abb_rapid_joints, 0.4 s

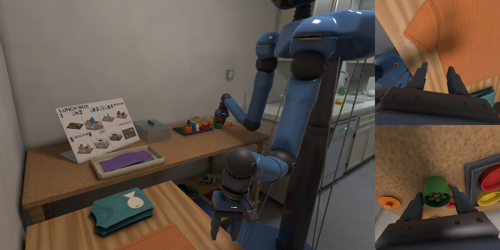R joints 66 3 113 1 -97 -1, 261 -609 42, 15 -31 -94, 90 43 0, 67. L joints 46 15 102 5 -111 -128, 404 529 49, 12 1 -99, 99 10 12, 47. Torso joints 690. Base. Camera 516 1019 516, -1 -96 -29, -100 0 2
T_ROB_R: MoveAbsJ [65.6,3.1,113.3,0.6,-96.5,-1.0], vmax, fine, tool0;
T_ROB_R: g_MoveTo 66.9;
T_ROB_L: MoveAbsJ [46.3,14.8,101.7,4.9,-110.9,-128.5], vmax, fine, tool0;
T_ROB_L: g_MoveTo 47.0;
Set_torso [690.2];
Set_base [0.0,0.0,0.0];

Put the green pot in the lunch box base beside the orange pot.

T_ROB_R: g_MoveTo 60.9;
